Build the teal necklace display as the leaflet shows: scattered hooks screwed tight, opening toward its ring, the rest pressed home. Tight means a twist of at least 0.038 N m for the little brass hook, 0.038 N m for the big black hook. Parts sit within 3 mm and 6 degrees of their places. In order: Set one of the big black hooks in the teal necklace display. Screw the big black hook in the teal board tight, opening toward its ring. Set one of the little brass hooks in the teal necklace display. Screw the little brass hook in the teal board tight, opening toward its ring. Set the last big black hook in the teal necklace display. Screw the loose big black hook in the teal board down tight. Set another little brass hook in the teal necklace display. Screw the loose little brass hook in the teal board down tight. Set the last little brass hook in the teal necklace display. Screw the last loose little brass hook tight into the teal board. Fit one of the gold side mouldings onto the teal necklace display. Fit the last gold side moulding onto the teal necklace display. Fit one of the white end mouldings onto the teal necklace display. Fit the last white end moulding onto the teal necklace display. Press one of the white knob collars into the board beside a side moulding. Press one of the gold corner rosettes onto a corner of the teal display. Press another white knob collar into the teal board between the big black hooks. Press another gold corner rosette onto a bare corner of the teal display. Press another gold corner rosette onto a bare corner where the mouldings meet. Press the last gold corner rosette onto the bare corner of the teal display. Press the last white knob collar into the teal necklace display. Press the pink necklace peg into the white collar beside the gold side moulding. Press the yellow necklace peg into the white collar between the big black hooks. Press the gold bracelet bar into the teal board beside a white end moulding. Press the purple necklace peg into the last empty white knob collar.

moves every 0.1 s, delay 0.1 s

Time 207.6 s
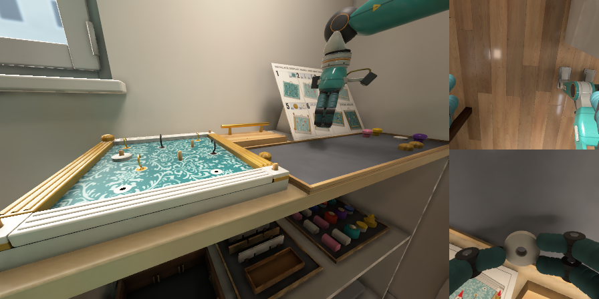C517 R566517355500600500440500420026t500475629i512518631m488518631e616450297 L385493245494600496592507539126t500575645i512426647m488426647e376438174 E477517

R439501488
R439500488
R439500488e466511530
R439500489
R439500489
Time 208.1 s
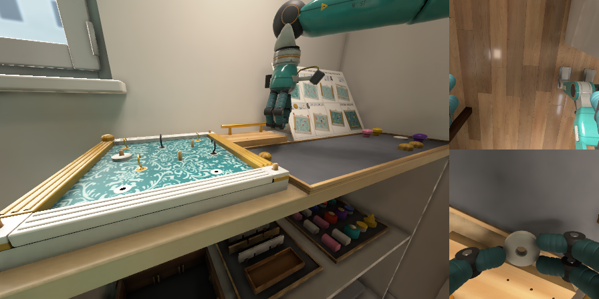C517 R533517349501600500440500420026t500475629i512518631m488518631e601458313 L385493245494600496592507539126t500575645i512426647m488426647e376438174 E477517

R438500488
R438500488500500501500
R439501488
R441501489e448503514
R446503489
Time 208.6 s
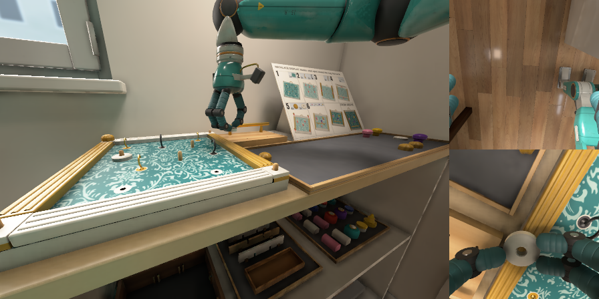C517 R499517343500600499440500420026t500475629i512518631m488518631e575464327 L385493245494600496592507539126t500575645i512426647m488426647e376438174 E477517

R454505491
R467507494t500505498i500496498
R479506496t500504498
R491504498
hold
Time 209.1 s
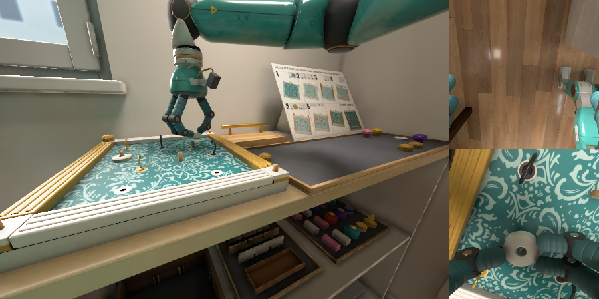C517 R481520339500600500440500420026t500475630i512518631m488518631e555466330 L385493245494600496592507539126t500575645i512426647m488426647e376438174 E477517

R500500500
hold
R500501500
R499504500
R498507500
R498508500
R499508499
